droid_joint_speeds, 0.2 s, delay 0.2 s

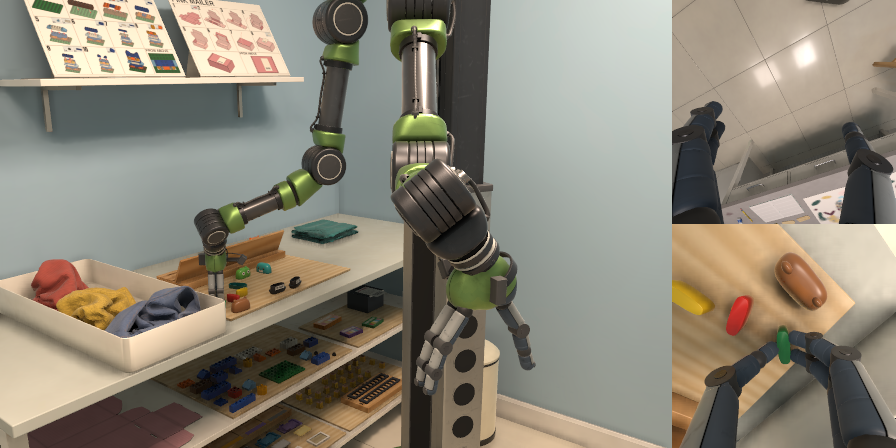R joints -1 2 69 -39 -85 -67, 430 -283 37, 0 0 -100, 24 97 0, 10, tips 0 -14 146, 12 13 147, -12 13 147. L joints 65 32 68 -39 -113 -76, 253 741 270, 0 0 -100, -100 0 0, 126, tips 0 75 145, 12 -74 147, -12 -74 147. Torso joints 815. Base. Camera 662 1355 632, -33 -92 -23, -94 34 -1

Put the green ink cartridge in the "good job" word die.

[0.04, -0.09, 0.30, 0.00, -0.14, -0.17, 1.00, 0.000, 0.000, 0.000, 0.000, 0.000, 0.000, 0.000, 0.000, 0.000, 0.00, 0.00, 0.00, 0.00, 0.00, 0.00, 0.00, 0.000, 0.000, 0.000, 0.000, 0.000, 0.000, 0.000, 0.000, 0.000, 0.000, 0.000, 0.000, 0.00]
